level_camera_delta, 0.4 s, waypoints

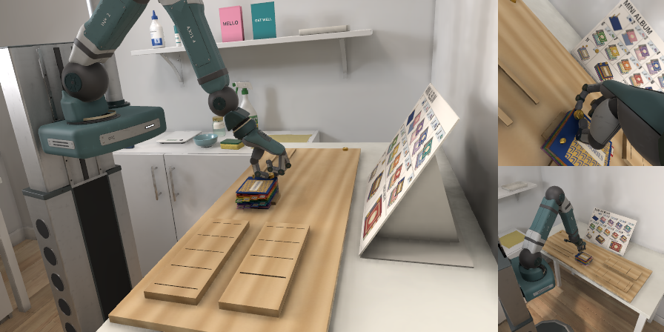R 26 358 962, -5 100 1, 98 5 -21, 1, tips 8 35 106, 28 58 108, 6 45 69. Base. Camera 414, -3 31 95, 100 9 0

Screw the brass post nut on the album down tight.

R500500500500500500499t509508497i495491496m500500499 B500500500
